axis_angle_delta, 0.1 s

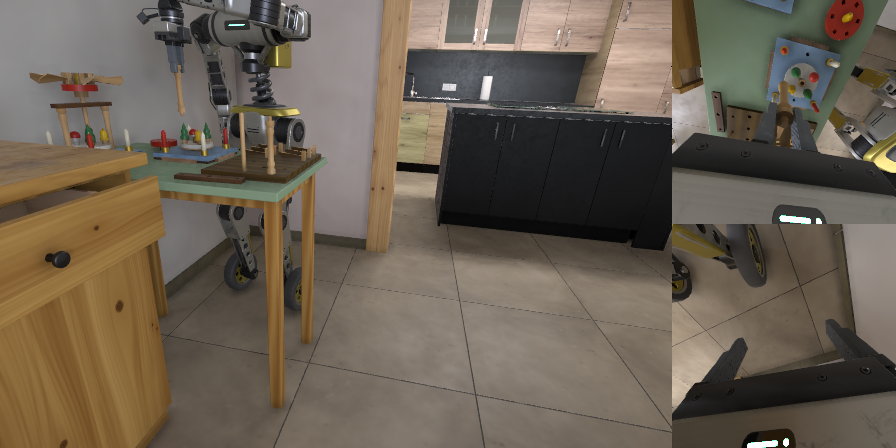R -143 -290 469, -7 5 -100, 6 -100 -5, 110. L 420 28 1058, 0 0 -100, -97 -26 0, 21. Base. Camera 1265 1021 1032, -83 -42 -36, -47 88 4

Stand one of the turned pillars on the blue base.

right position: 0.0 0.0 0.0
left position: -2.1 -5.1 -1.1; rotation: -0.93 0.37 -0.02 0.2; gripper: 0.0
